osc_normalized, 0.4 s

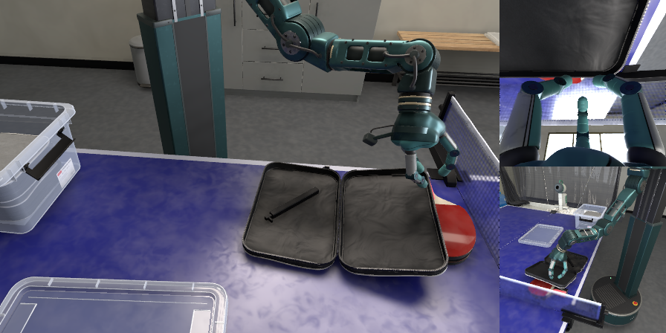R 682 122 113, 36 28 -89, -18 96 23, 39, tips 0 -28 153, 24 14 152, -24 14 153. Camera 894 -543 601, -60 49 -63, 63 78 0

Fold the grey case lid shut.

[0.027, 0.017, -0.115, -0.004, 0.014, -0.015, 0.56, 0.000, 0.031, 0.000, -0.021, -0.014, 0.000, 0.023, -0.018, 0.000]
